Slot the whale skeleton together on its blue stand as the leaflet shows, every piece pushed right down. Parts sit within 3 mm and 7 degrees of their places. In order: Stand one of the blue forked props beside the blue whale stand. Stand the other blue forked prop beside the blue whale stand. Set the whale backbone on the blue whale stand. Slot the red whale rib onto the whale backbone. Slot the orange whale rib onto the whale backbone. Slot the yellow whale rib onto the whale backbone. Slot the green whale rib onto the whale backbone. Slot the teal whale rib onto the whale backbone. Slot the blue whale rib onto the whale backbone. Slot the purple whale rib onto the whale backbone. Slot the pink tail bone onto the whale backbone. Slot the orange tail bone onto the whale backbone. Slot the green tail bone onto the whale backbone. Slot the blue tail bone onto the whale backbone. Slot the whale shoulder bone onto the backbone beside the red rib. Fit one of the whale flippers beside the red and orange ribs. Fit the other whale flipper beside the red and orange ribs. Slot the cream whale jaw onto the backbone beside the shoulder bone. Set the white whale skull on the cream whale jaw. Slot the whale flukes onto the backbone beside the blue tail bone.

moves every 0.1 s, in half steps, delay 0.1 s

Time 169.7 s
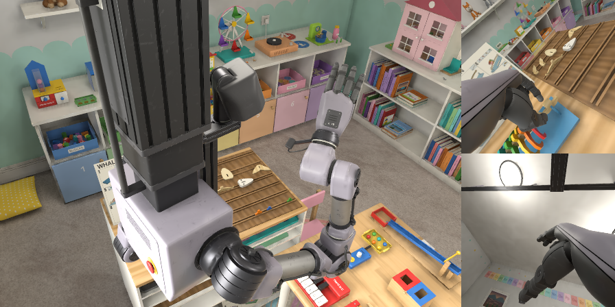C539 R568616460539496592500400496096t515488623i526605624m505606625r484606622l460602603e573719406 L478811532501600502506502400013t515473624i522434626m505457574r489460566l473462559e419763447

L588514531499536498500
L588516531499536498500
L588516531501534497500
L587516529501534497500
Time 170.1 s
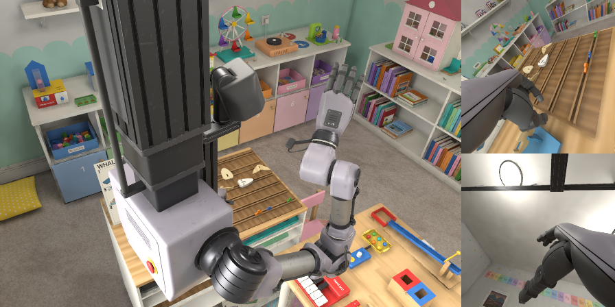C539 R568616460539496592500400496096t515488623i526605624m505606625r484606622l460602603e573719406 L497815539502600502479502402013t515473624i522434626m505457574r489460566l473462559e433765454

L589516528502536499500
L590516530502536499500
L590516530499536498500
L590516530499536498500
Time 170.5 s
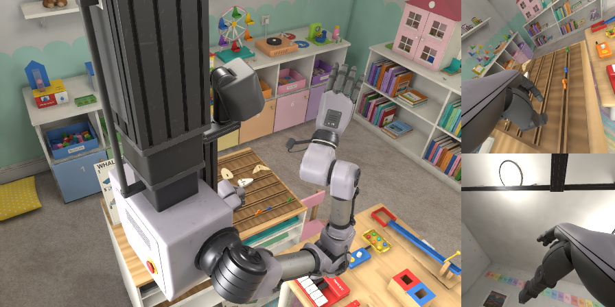C539 R568616460539496592500400496096t515488623i526605624m505606625r484606622l460602603e573719406 L517818545503600502454503411013t515473624i522434626m505457574r489460566l473462559e447765462

L589516528502534499500
L577516523502530499500
L563516520502526499500
L540520514502516499500
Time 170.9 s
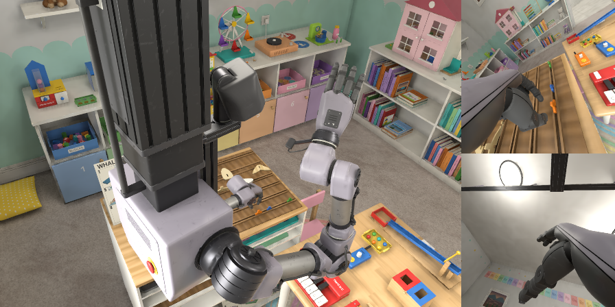C539 R568616460539496592500400496096t515488623i526605624m505606625r484606622l460602603e573719406 L533821550503600502435504424013t515473624i522434626m505457574r489460566l473462559e461761472

L518522505499506498500
L504518499
hold
L498500501500500500500
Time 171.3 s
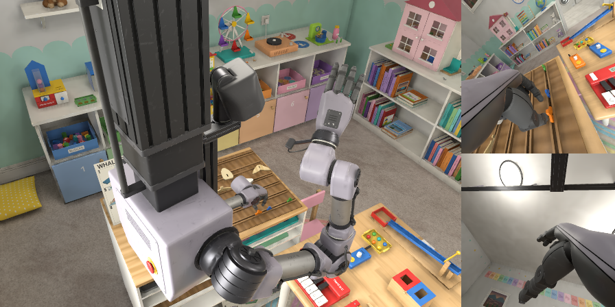C539 R568616460539496592500400496096t515488623i526605624m505606625r484606622l460602603e573719406 L539825552504600502429504429013t515473624i522434626m505457574r489460566l473462559e467758477

hold
L499502498
L497510499
L495518497
L496524499
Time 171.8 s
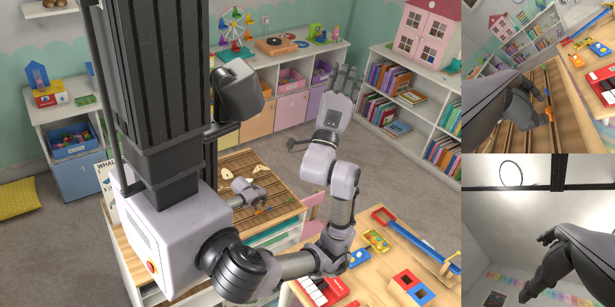C539 R568616460538496592500400496096t515488623i526605624m505606625r484606622l460602603e573719406 L539827552504600502429504430013t515473624i522434626m505457574r489460566l473462559e467758477

L498526501
L501522502
L503518501
L500510500
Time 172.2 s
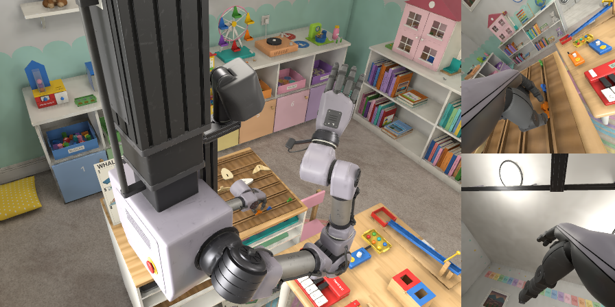C539 R568616460539496592500400496096t515488623i526605624m505606625r484606622l460602603e573719406 L539831552504600502429504429013t515473624i522434626m505457574r489460566l473462559e468757478

L500504500
hold
hold
Li500503500
Lt500496501i499506500
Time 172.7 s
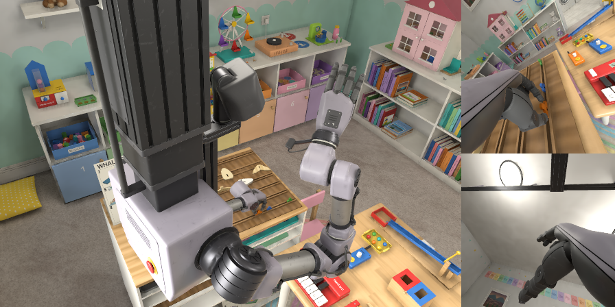C539 R568616460538496592500400496096t515488623i526605624m505606625r484606622l460602603e573719406 L539833552504600502429504429013t515473624i522434626m505457574r489460566l473462559e469757478

hold
Lt500495500i499506500
Lt500494500i499506500
Lt500494500i499506500
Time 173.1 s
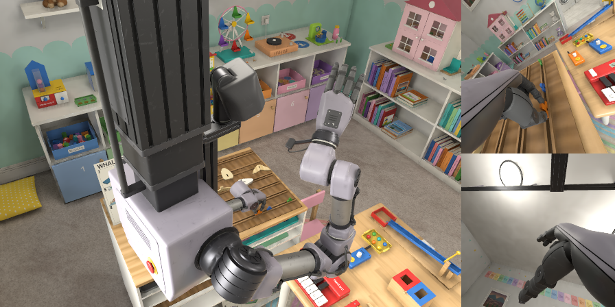C539 R568616460538496592500400496096t515488623i526605624m505606625r484606622l460602603e573719406 L539833552504600502429504429006t515470625i522440626m505457574r489460566l473462559e469757478

Lt500495500i499507500
Lt501497499i500505498
Lt501493497i499508496m500500499r500500499l500500499
Lt502488495i499511494m500500497r500500497l500500497
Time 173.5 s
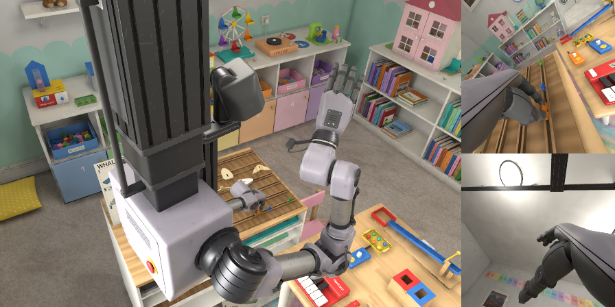C539 R568616460538496592500400496096t515488623i526605624m505606625r484606622l460602603e573719406 L539832552504600502429504429001t514467625i521444627m505457574r489460566l473462559e469757478

L500498500t502487495i499511495
L500486500t502488496m500500497r500500497
L500472500i499512496m500500497r500500497l500500498
L493458498500498500500m500500497l500500498
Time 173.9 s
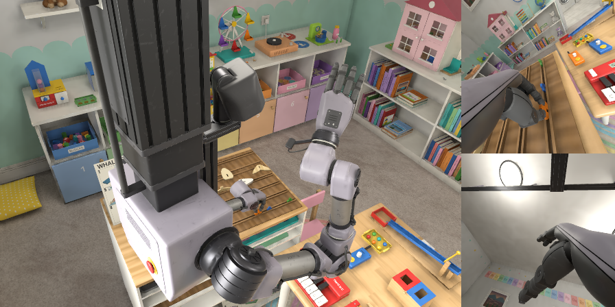C539 R568616460538496592500400496096t515488623i526605624m505606625r484606622l460602603e573719406 L539831552504600502429504429000t514465624i521445625m505457571r489460563l473462556e468757478

L483446493500494500500t503489497m500500497r500500497l500500498
L452452482498482501500i499512495m500500497l500499498
L422462473498472501500m500500497r500499497l500499498
L405470468498466501500
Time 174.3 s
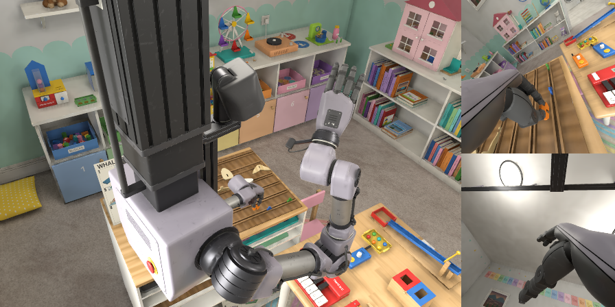C539 R569616460538496592500400496096t515488623i526605624m505606625r484606622l460602603e573719406 L534821550504600502434504425000t514465624i521445626m505457567r489459559l473462554e461761472

L403470466498464501500m500499497r500499498l500499498
L403470466497464499500
L403472466498466501500t504488497r500499499
L403472466496466501500
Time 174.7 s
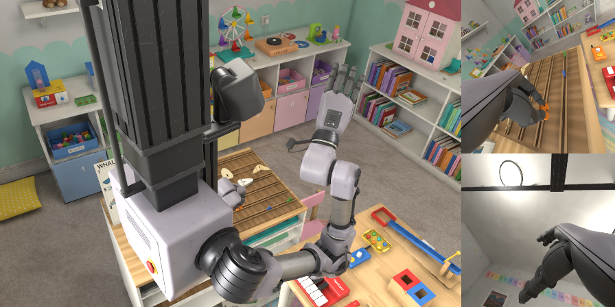C539 R568616460538496592500400496096t515488623i526605624m505606625r484606622l460602603e573719406 L513814542504600502456504410000t513466624i521445626m505456563r488458557l472461551e444765461

L403470466496464501500
L405472468498464501500
L402472464498462501500
L400476465499462503500
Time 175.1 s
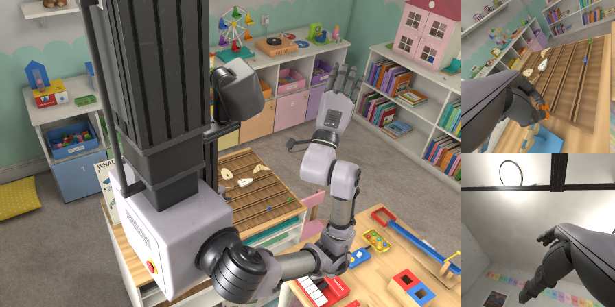C539 R568616460538496592500400496096t515488623i526605624m505606625r484606622l460602603e573719406 L492807535504600501481502402000t514466624i521445626m505456563r488458556l472460551e428765452

L401476467499464503500
L400478465501464502500
L403480466501462502500
L402484464499462503500
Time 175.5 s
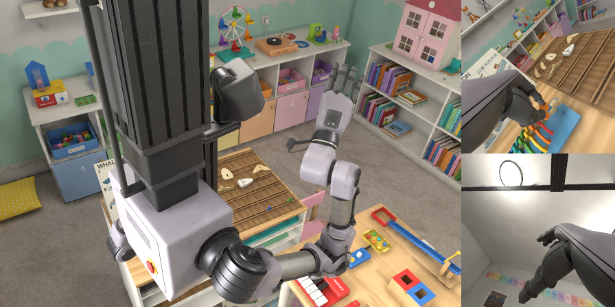C539 R568616460538496592500400496096t515488623i526605624m505606625r484606622l460602603e573719406 L470802528503600502509502400000t514466624i521445626m505456563r488458556l472460551e412760445

L403488466501464502500
L403492466501462502500
L407498465499462503500
L411504466499464504500
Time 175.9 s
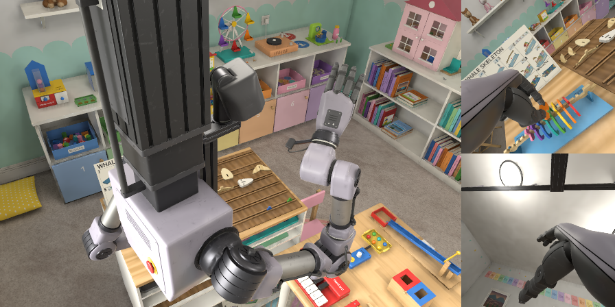C539 R568616460538496592500400496096t515488623i526605624m505606625r484606622l460602603e573719406 L449798520502600503536502407000t514466624i521445626m505456563r488458556l472460551e394752441

L414512467501464504500
L423520470501466504500
L436526477501472504500
L462528487501482502500
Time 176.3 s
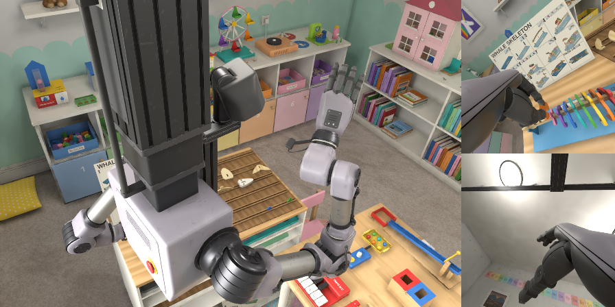C539 R568616460538496592500400496096t515488623i526605624m505606625r484606622l460602603e573719406 L430801513499600504560503420000t514466624i521445626m505456563r488458556l472460551e382742440

L481528494
L495518497498498501500
hold
L500500500
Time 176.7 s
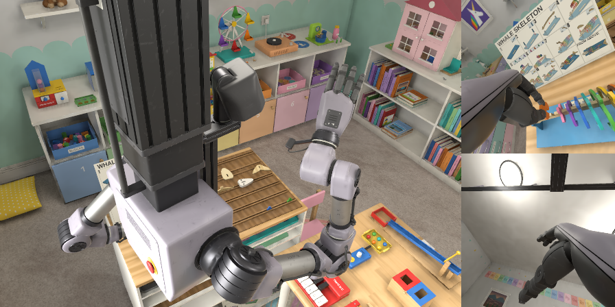C539 R568616460538496592500400496096t515488623i526605624m505606625r484606622l460602603e573719406 L424806511498600504567504425000t514466624i521445626m505456563r488458556l472460551e380740439

hold
hold
L501502502500496500500
L501502502500494500500
L503504501500492500500
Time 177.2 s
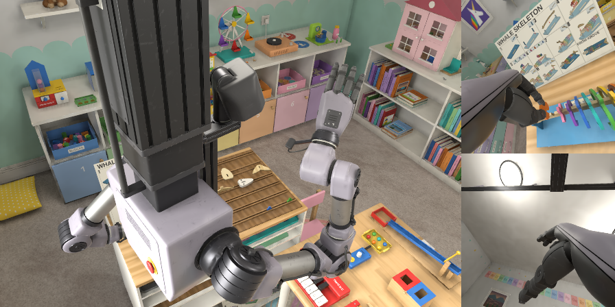C539 R568616460538496592500400496096t515488623i526605624m505606625r484606622l460602603e573719406 L424806511498600503567504426000t514466624i521445626m505456563r488458556l472460551e381740439

L503504501500492500500
L503502501500494500500
L501504502498494501500
L501512502
